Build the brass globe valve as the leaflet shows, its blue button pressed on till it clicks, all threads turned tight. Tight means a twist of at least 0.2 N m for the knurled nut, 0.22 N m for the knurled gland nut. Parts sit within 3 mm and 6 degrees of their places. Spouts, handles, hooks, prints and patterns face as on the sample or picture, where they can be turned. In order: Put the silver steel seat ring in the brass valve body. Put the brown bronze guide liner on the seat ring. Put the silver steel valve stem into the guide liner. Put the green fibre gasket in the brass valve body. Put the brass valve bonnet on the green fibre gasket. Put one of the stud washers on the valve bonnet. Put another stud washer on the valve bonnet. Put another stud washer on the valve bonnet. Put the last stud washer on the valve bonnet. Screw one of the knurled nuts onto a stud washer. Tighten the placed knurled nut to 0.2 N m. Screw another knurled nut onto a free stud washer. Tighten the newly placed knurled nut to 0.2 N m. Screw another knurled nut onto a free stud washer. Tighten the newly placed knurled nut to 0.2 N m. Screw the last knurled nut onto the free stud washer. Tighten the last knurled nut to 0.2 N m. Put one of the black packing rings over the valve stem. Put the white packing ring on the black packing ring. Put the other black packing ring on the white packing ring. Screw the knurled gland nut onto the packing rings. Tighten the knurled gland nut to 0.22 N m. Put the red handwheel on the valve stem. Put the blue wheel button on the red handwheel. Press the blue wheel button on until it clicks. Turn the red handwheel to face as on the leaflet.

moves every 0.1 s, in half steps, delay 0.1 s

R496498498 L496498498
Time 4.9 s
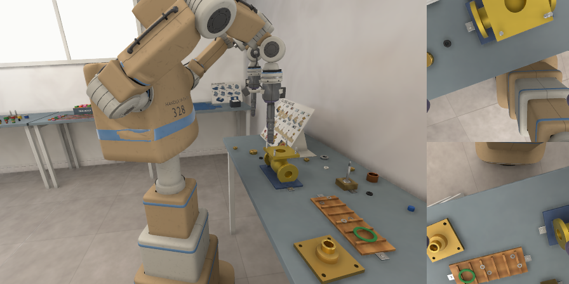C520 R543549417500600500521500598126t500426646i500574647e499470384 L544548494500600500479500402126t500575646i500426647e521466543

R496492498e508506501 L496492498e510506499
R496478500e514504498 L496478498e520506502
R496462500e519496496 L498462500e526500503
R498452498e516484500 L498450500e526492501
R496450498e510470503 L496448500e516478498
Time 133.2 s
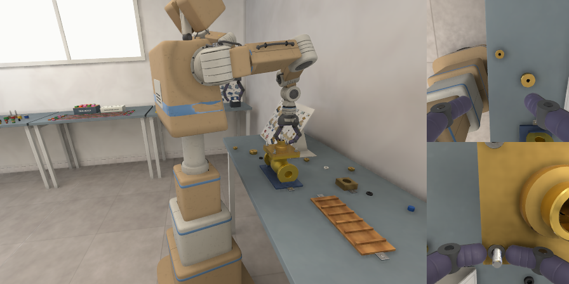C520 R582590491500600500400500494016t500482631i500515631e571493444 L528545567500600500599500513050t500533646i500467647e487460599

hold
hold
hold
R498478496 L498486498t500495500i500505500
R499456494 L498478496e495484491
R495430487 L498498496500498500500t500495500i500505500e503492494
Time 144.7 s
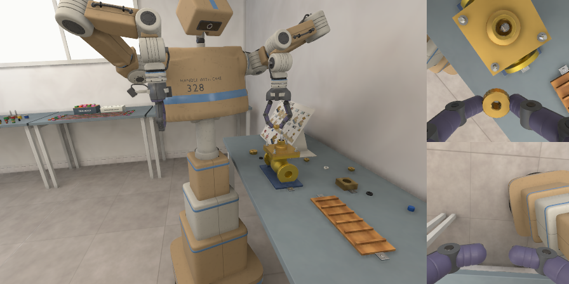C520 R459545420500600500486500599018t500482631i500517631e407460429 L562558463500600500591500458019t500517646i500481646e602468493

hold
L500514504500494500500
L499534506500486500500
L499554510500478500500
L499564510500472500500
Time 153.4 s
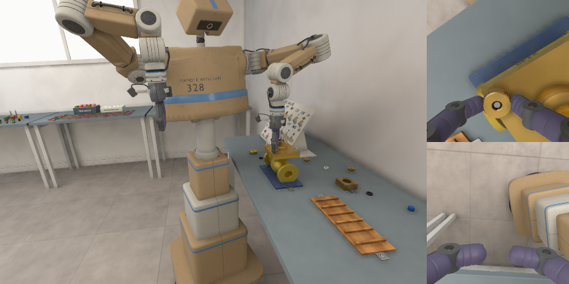C520 R459545420500600500486500599018t500482631i500517631e407460429 L562584465500600500549500587020t500518645i500481646e603488486

L500496504500608500500i500521492e498486500
L500496504500610502500t500487495i500520492
L500496504500608500500t500488496i500519493
L498496504498610500500
L500498504498610500500i500518493e494488497
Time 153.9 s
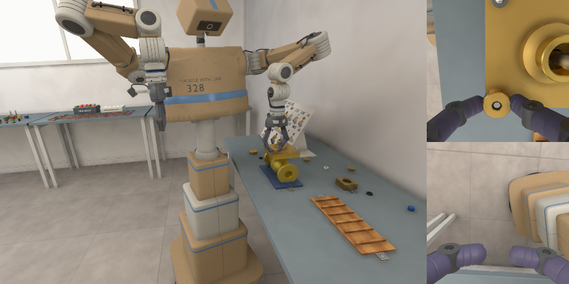C520 R459545420500600500486500599018t500482631i500517631e407460429 L562584465500600500600500507021t500518646i500481646e603486486

L500498504500608500500t500489496i500517494
L500496504500608500500i500515494
L500498504500608500500t500490497i500514495
L500498504500608500500e494488497
L500496504500610500500i500513495
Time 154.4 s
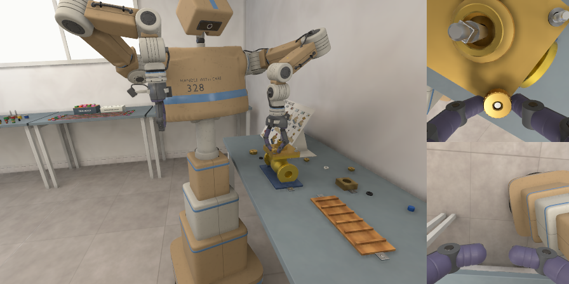C520 R459545420500600500486500599018t500482631i500517631e407460429 L562585465499600500560500420021t500519646i500481646e601484485

L502498504500610500500t500491497i500512496
L502498504500610500500
L502498504498610500500t500492497i500511496e490488497
L500498504498610500500
L500498504500610500500i500510497
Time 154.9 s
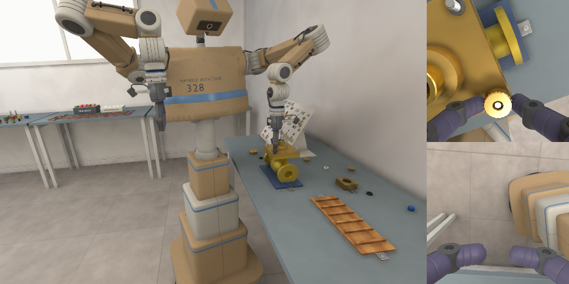C520 R459545420500600500486500599018t500482631i500517631e407460429 L562585465500600500465500406021t500519646i500481646e600481485

L502498504500608500500t500491497e508506503
L502498504500608500500i500511496
L502498504500608500500
L502498504500610500500
L500498502500612500500
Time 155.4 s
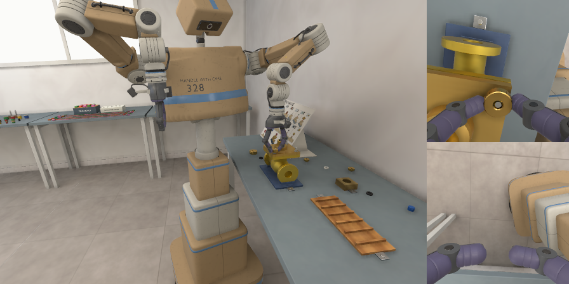C520 R459545420500600500486500599018t500482631i500517631e407460429 L562585465500600500402500478021t500519646i500481646e599480485

L500498502500608500500e506508501
L500498504498608502500
L500498504498610502500
L502496502500602500500
L500496502500566500500
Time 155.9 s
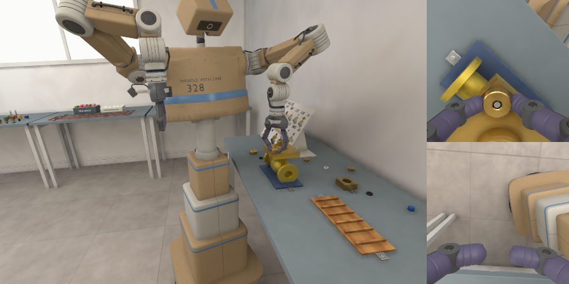C520 R459545420500600500486500599018t500482631i500517631e407460429 L562585465499600500428500569021t500519646i500481646e600480485

L500498502500524500500
hold
hold
L500492502t500493498i500509497
L500488502500498500500t500498499i500503499
L500480502500484500500t500501500i500499500
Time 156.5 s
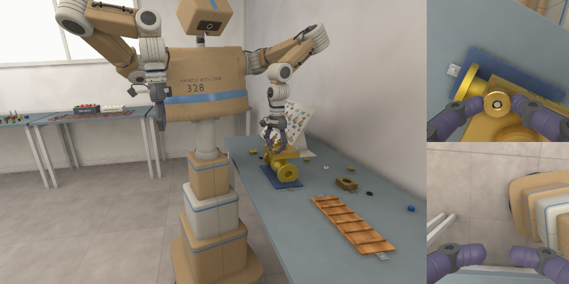C520 R459545420500600500486500599018t500482631i500517631e407460429 L562584465499600500443499582021t500519646i500481646e599480485

L500474504500464500500t500503500i500497500
L500482504500432500500t500504500i500496500e500492504
L500492502500402500500t500505500e504500502
L500498502500388500500e504508500
L500498502500384498500
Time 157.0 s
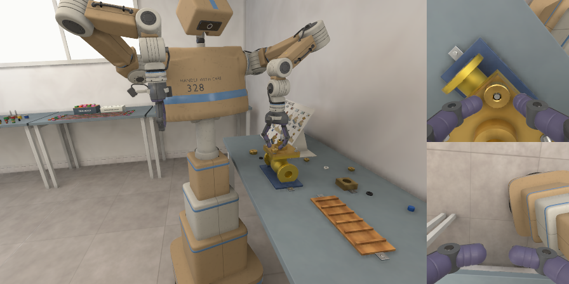C520 R459545421500600500486500599018t500482631i500517631e407460429 L562581465499600500412499548030t500524646i500477646e600477486

L500498502500386498500i500499500
L500498502500386500500
L500498504500388500500
L500498504500388500500e504508500
L500498502500388500500
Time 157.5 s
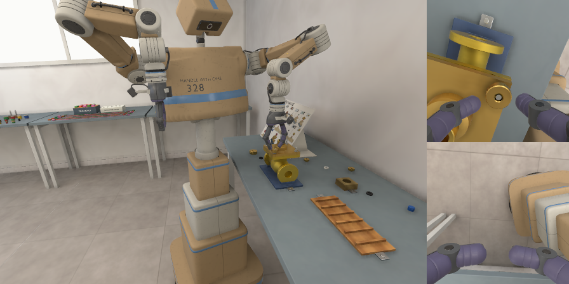C520 R459545420500600500486500599018t500482631i500517631e407460429 L562581465500600500415500447033t500525646i500476646e602481487

L500498502500386500500
L500498502500386500500
L500498502500386500500e498508498
L500498502502388500500
L498496502500386500500
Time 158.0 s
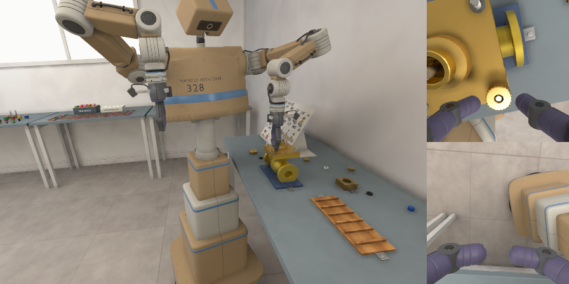C520 R459545420500600500486500599018t500482631i500517631e407460429 L562581465500600500503500400033t500525646i500476646e603483487

L500498504500384500500
L500498504500384500500e502506500
L500498502502386500500
L500498502502388500500
L500498502500384500500
